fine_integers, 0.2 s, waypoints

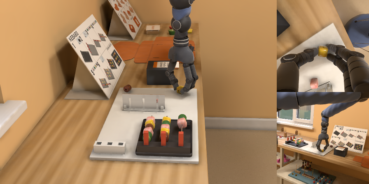R 624 -169 41, 0 0 -100, -95 31 0, 22, tips 0 -23 176, 15 22 178, -15 22 178. Base. Camera 147 1182 651, 41 -82 -40, -90 -43 -4
62443,-16949,4125,-18458,25406,11,2234,0,-2290,17638,1517,2228,17782,-1517,2160,17815,0,0,0

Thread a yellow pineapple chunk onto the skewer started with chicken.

62293,-16623,6082,-18790,25164,35,674,0,-953,17117,1517,1188,17439,-1517,1114,17461,1,-1,0
